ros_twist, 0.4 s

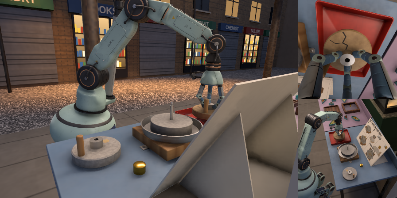R 505 105 901, -1 1 -100, 77 64 0, 30, tips 0 -23 147, 20 12 146, -21 11 147. Base. Camera 593 -703 1118, -41 88 -24, 90 43 1

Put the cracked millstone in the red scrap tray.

twist: {linear: {x: 0.003, y: 0.004, z: -0.070}, angular: {x: 0.00, y: 0.00, z: 0.00}}
gripper: {position: 0.015}
thumb: {thumb_x: 0.000, thumb_y: 0.000, thumb_z: 0.000}
index: {index_x: 0.000, index_y: 0.000, index_z: 0.000}
middle: {middle_x: 0.000, middle_y: 0.000, middle_z: 0.000}
cmd_vel: {linear: {x: 0.000, y: 0.000}, angular: {z: 0.000}}
